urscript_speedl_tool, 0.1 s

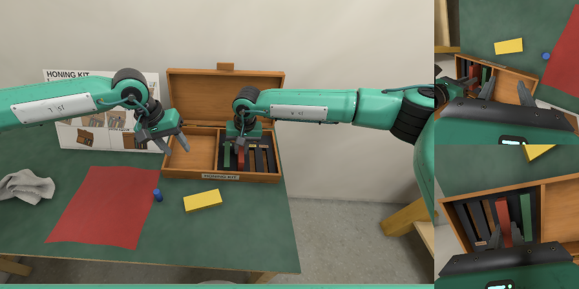R 85 555 460, 0 100 0, -100 0 5, 20. L -114 445 373, 35 94 -3, -94 35 4, 50. Base. Head 0 48. Camera 1433, 0 75 66, 100 0 0

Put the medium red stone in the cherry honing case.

speedl(in_tool([0.000, 0.002, 0.021, 0.00, 0.00, 0.00]), a=5) # right
rq_move(235) # right
speedl(in_tool([0.000, 0.000, 0.000, 0.00, 0.00, 0.00]), a=5) # left
rq_move(140) # left
set_base([0.000, 0.000, 0.00])
set_head([0.00, 0.00])
